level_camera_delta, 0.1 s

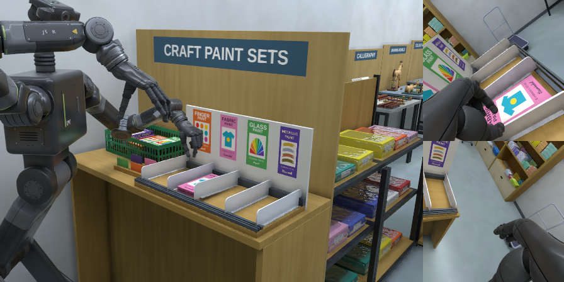R -169 208 1003, 0 100 0, 100 0 -4, 96, tips 15 -12 123, 21 106 124, 4 106 125, -13 107 122, -28 104 102. L -73 474 1546, 11 98 -15, -73 18 65, 8, tips 15 -30 125, 15 -63 125, 6 -44 74, -10 -40 66, -21 -39 60. Base. Camera 613, 0 26 97, 100 -2 0

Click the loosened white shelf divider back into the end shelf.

R500500500500500500500 L551504450502501503501i500500500m500500500r500500501l500500501 B500500500
